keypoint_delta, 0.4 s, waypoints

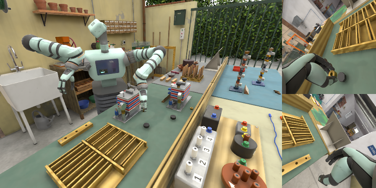R -405 284 656, -15 99 1, -34 -4 -94, 38, tips 12 14 104, 20 64 105, 5 65 105. L -1 423 664, 0 100 -2, -21 2 98, 13, tips 13 -26 104, 21 -51 106, 5 -53 106. Base. Camera 537, -1 44 90, 100 3 0

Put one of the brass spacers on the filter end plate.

R500500500499500495502501503t500500500i500501500m500499500 L416430570503499491497501516t501483494i498509497m500509496 B500500500
